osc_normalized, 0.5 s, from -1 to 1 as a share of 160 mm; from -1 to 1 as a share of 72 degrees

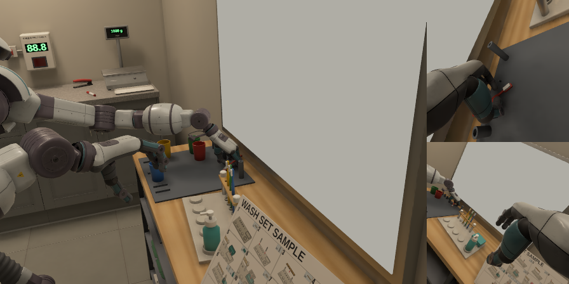R 567 -373 347, 39 25 -89, 76 46 46, 85, tips 21 5 153, 33 111 155, 9 111 154. L 922 363 13, 17 20 -97, -76 65 0, 9, tips 24 -37 133, 26 -79 135, 8 -54 93. Base. Camera 613 -1239 762, 14 92 -36, 98 -17 -5

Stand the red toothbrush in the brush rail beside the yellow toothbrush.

[0.000, 0.000, 0.000, 0.000, 0.000, 0.000, -0.44, 0.000, 0.000, 0.000, 0.000, 0.000, 0.000, 0.000, 0.000, 0.000, -0.001, 0.004, -0.055, 0.000, 0.000, 0.000, 0.84, 0.000, 0.000, 0.000, 0.000, 0.000, 0.000, 0.000, 0.000, 0.000, 0.000, 0.000, 0.000]
